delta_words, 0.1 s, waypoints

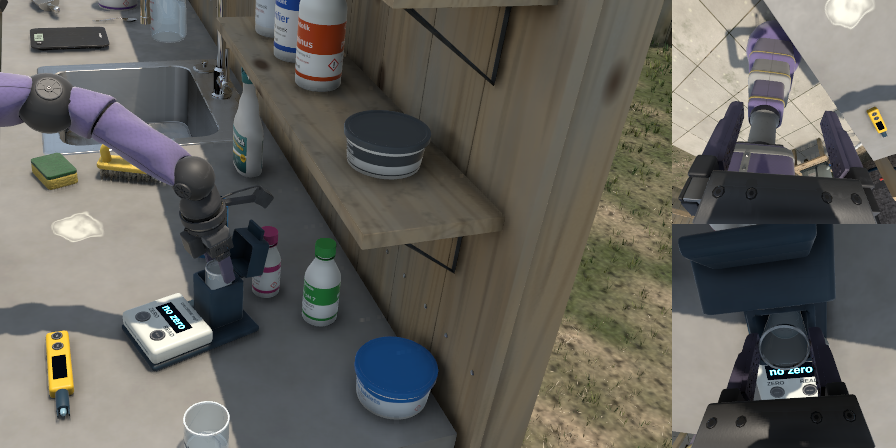R -124 716 974, 20 97 14, 60 -1 -80, 41. L -577 518 1207, 0 100 0, 91 0 -42, 68. Camera 826, 5 54 84, 100 -9 0

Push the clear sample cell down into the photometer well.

R left 1 down 1 tipaway 0 open 16 L right 0 tipaway 0
